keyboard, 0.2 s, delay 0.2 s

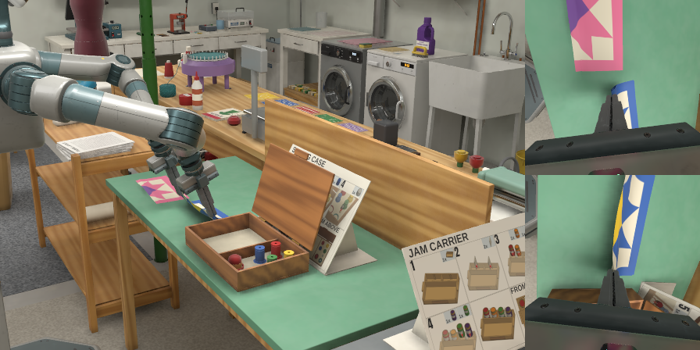R -173 851 2011, 28 94 19, 79 -34 52, 2. L -300 851 2207, 28 94 19, 79 -34 51, 2. Base. Camera 913, 0 34 94, 100 0 0

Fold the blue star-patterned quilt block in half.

R> a14 f13 s10 i1 l1 x2 L> a15 f13 s9 i1 l2 x2
